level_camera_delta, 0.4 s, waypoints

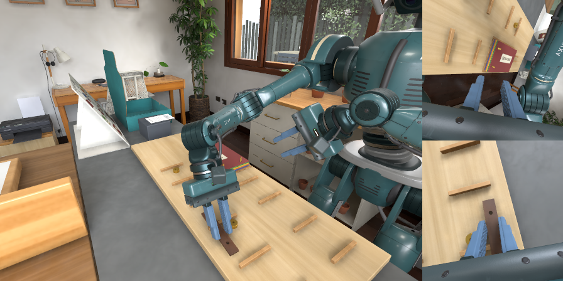R 17 381 356, 22 90 -39, -86 -2 -52, 21. L 175 253 499, -51 64 57, -43 -77 48, 30. Base. Camera 423, -1 43 90, 100 1 0

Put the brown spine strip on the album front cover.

R501478505500503500479 L500500500
